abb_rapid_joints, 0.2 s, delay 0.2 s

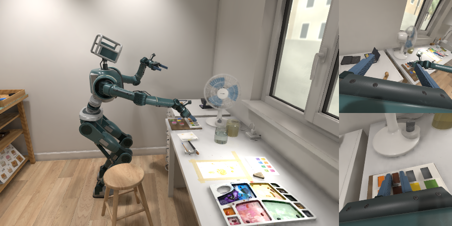R joints 84 41 -101 71 -131 35 56, 713 -282 35, 77 1 -64, 2 -100 0, 24. L joints 63 43 -26 123 -120 69 25, 513 133 364, 79 -57 -24, -58 -81 0, 110. Torso joints 258. Base. Camera 274 -1849 675, 14 93 -34, 99 -14 2
T_ROB_R: MoveAbsJ [83.7,40.5,-101.3,71.1,-131.4,35.3,56.5], vmax, fine, tool0;
T_ROB_R: g_MoveTo 23.7;
T_ROB_L: MoveAbsJ [63.0,43.4,-26.4,122.6,-120.2,68.8,24.8], vmax, fine, tool0;
T_ROB_L: g_MoveTo 110.0;
Set_torso [257.5];
Set_base [0.0,0.0,0.0];

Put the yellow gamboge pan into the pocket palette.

T_ROB_R: MoveAbsJ [85.4,41.5,-101.2,72.7,-128.8,36.6,54.2], vmax, fine, tool0;
T_ROB_R: g_MoveTo 28.7;
Set_base [-0.2,0.1,0.0];
